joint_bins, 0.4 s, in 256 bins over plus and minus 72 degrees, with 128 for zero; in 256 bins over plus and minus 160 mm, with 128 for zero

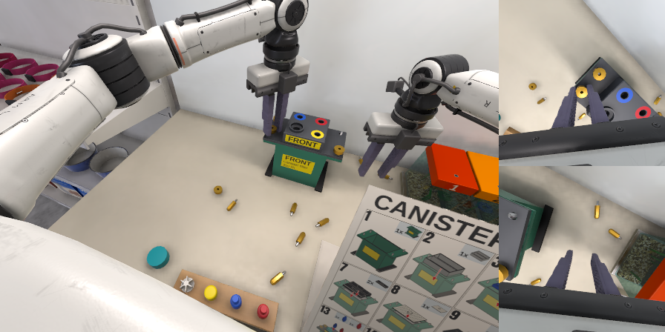R joints 89 14 -96 53 -87 85 23, 601 -128 78, 0 0 -100, 28 -96 0, 39. L joints 89 21 -79 65 85 -100 -85, 574 147 156, 0 0 -100, 79 -62 0, 22. Torso joints 393. Base. Head 23 49. Camera 142 30 510, 61 26 -75, 39 -92 0

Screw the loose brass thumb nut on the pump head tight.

128 128 128 128 128 128 128 78 128 128 127 129 129 129 48 0 130 128 128 128 128 128
